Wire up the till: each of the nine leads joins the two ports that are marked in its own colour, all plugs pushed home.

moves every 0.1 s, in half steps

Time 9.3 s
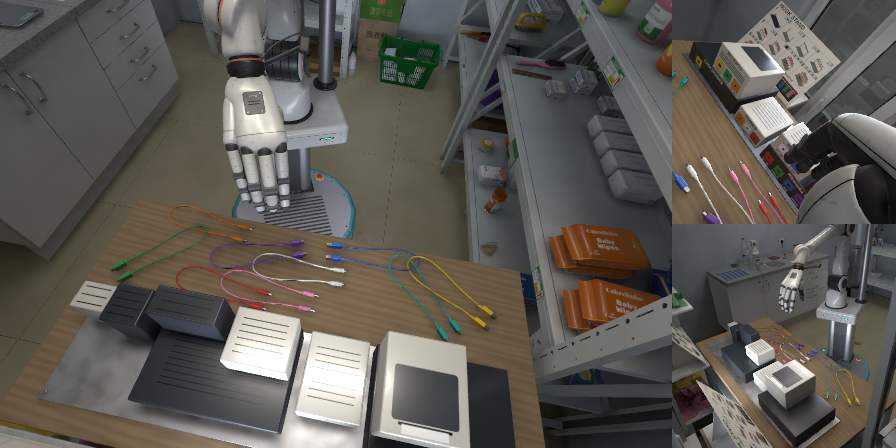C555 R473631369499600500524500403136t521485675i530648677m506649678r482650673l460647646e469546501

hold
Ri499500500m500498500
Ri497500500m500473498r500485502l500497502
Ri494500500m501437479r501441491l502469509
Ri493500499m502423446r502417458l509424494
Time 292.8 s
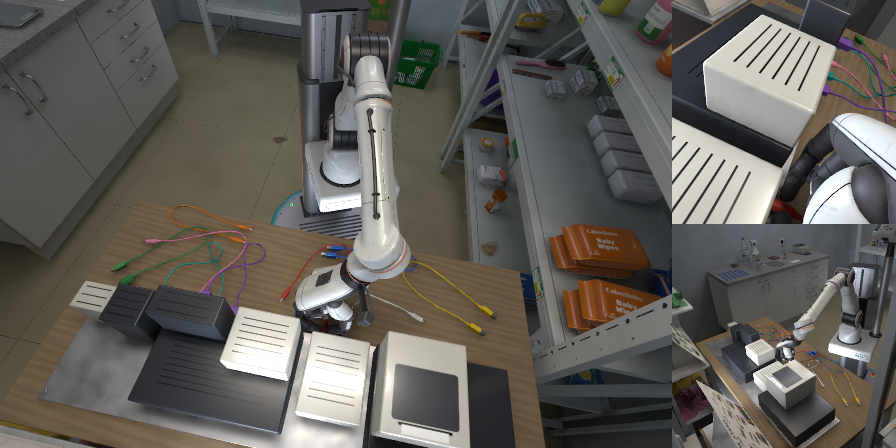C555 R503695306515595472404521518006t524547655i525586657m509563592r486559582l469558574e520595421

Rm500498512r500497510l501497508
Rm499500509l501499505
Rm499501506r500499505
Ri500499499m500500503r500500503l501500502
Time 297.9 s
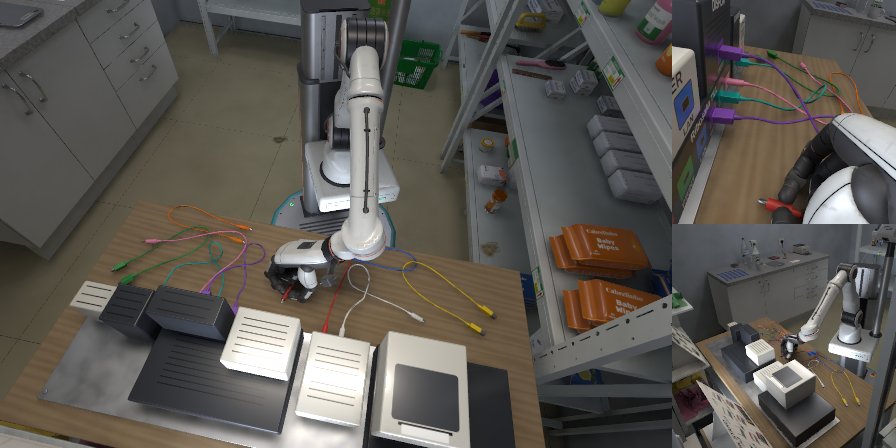C555 R478704332481592466412500548000t525552654i526577656m509562594r486558584l470558575e519592429

R499462503t504526486i505477485m500501497
R508448497500492500500t504524486i505478485m500501497r499502498l500501498
R524454489500480500500t503521489i504480488m500501497r499501497l500501498
R535474481498472501500t502516492i503484491m500501497r499501497l500501498
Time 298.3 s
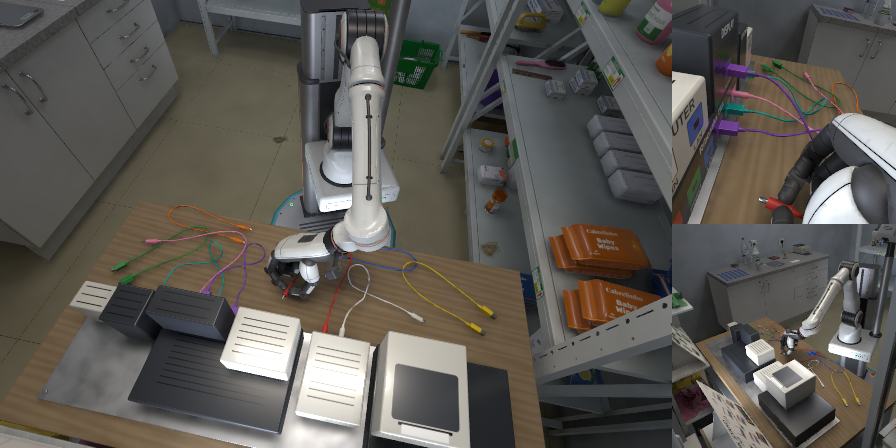C555 R481695331484592465409500542000t525553654i526578656m509563590r486559580l469559573e519590435

R537500476498466501500t501512494i502488494r500502498l500501498
R527512468500470500500t501514493i500487493
R509506460500484500500t502514493l501500500
R499500467499494498500t503517491i503484490m500500501
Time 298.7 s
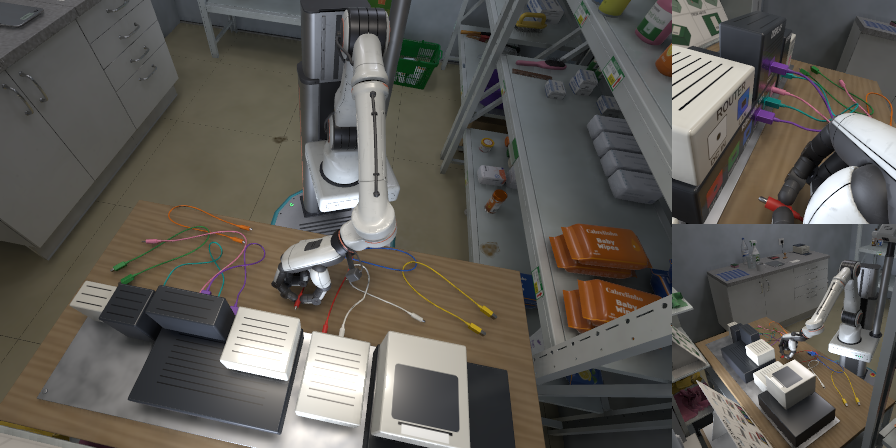C555 R487696323490592463403499524000t524553654i526578657m509564588r486561578l469560571e520590435

R497500485i503484491
Rl500500501
Rt502513494i500488493
Rt503513493
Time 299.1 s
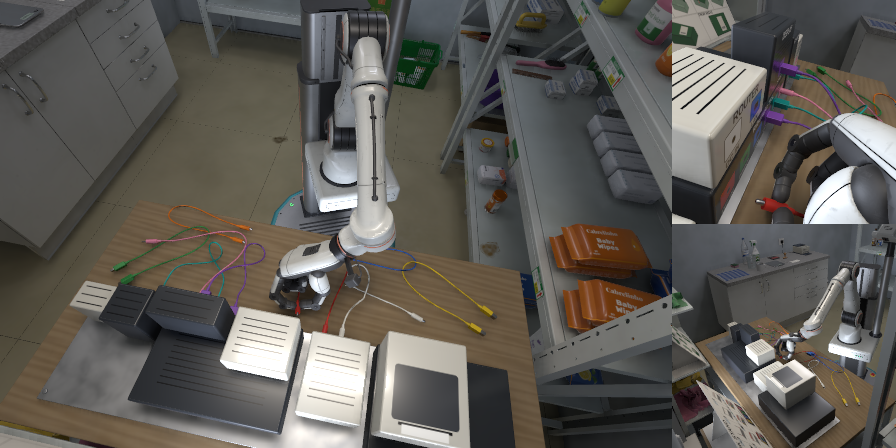C555 R486696321491592462403500523000t524553655i534576657m509564589r486561579l469560571e519590434

hold
hold
hold
hold
hold
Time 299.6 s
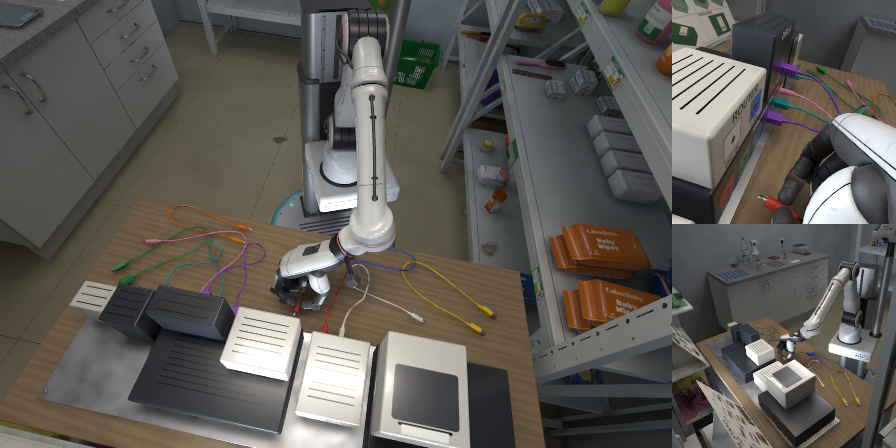C555 R486696321491592462403500523000t524553655i526577657m509564589r486561579l468560572e519590434

R497494485507494500500t503512494i502489494r499500500
R494492470515488497500t503510495i502491495
R493492461519486497500i502492495
R493494464519488497500
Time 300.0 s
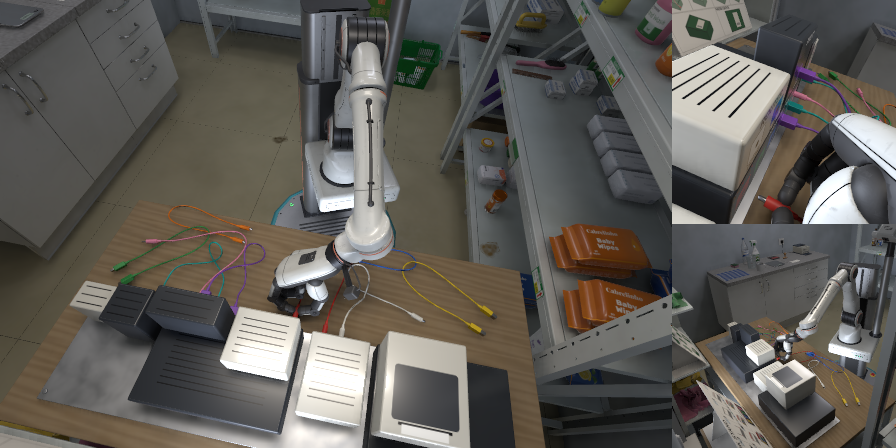C555 R486695317494595469402500518000t524553655i526577657m509564589r485561579l468560572e519592429

R496496479511492498500t503508496i501493496
R498498494
Rt502510495i501491495
Rt502507496i501494497r500501500
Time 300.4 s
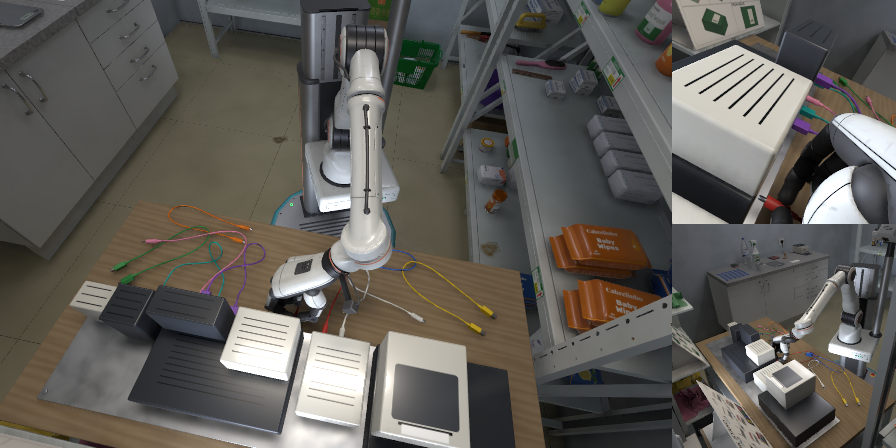C555 R485695313497597475401500513000t525552655i526578657m509564589r485561579l468560572e519593425

hold
hold
Rt501507497
hold
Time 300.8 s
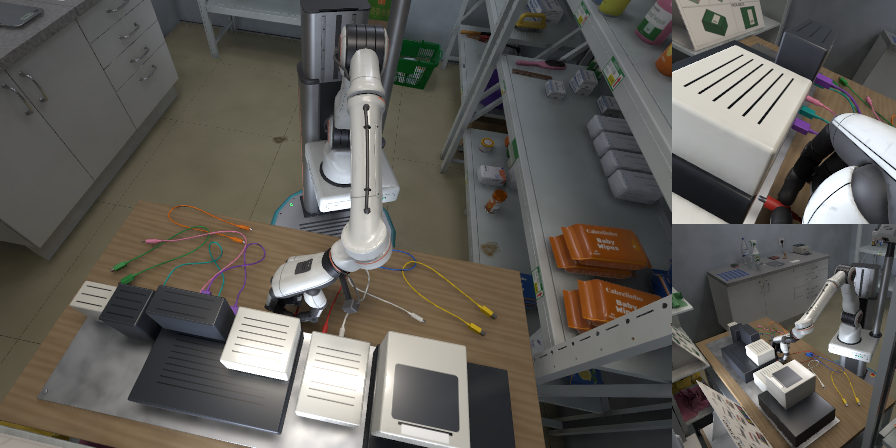C555 R485695313497597475401500513000t525552655i526578657m509564589r485561579l468560572e519593426

hold
hold
hold
R498498501497500499500
R498498501496500501500
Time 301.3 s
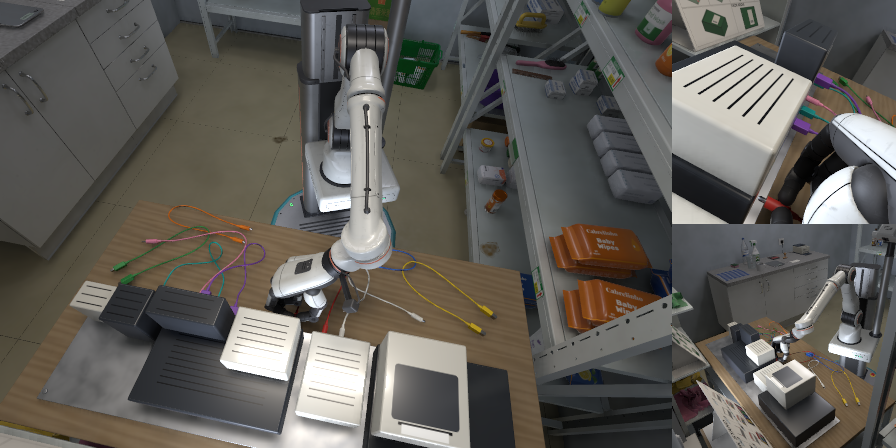C555 R485695313497597474401500513000t525552655i526578657m509564589r485561579l468560572e519593426

R499496503494502502500
R501496502494500502500
hold
hold
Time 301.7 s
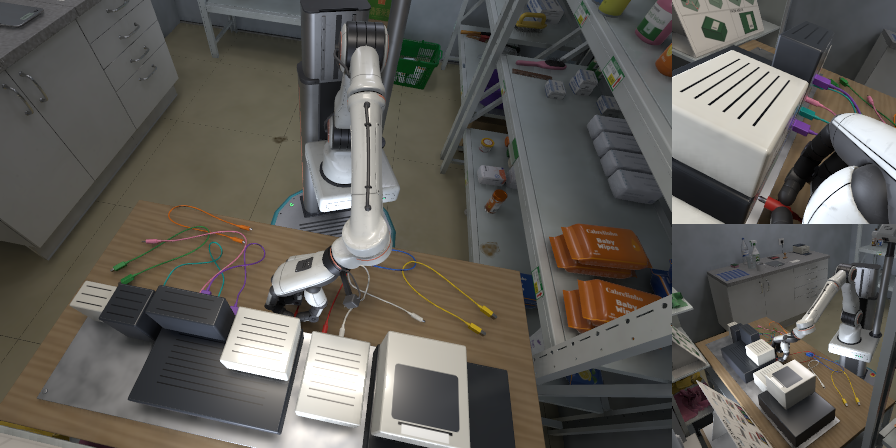C555 R485694313496596471401500513000t525552655i526578657m509564589r485561579l468560572e519593427

R498502504497500499500
R498504504494500499500
R497502499
R498498497
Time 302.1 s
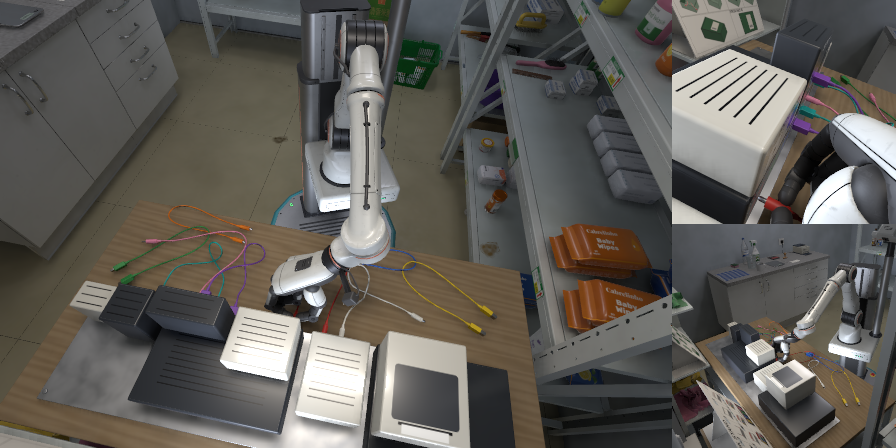C555 R485695313496595468401500513000t525552655i526578657m509564589r485561579l468560572e519592428

R498498494
R498498494
hold
R499498498t502509496i501492496
